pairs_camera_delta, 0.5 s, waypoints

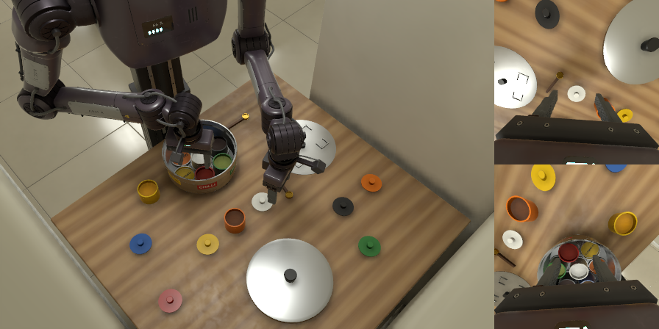R -141 -7 1249, 0 55 84, -99 -12 8, 61. L 82 58 1209, 0 55 83, -45 74 -49, 72. Base. Camera 2016, 0 -55 -84

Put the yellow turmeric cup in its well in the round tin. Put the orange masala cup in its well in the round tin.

R: position x=-131 y=+54 z=+6 rotation rx=+0.1 ry=+11.6 rz=+17.9 | L: position x=-117 y=+58 z=+8 rotation rx=+0.1 ry=+6.3 rz=+9.1
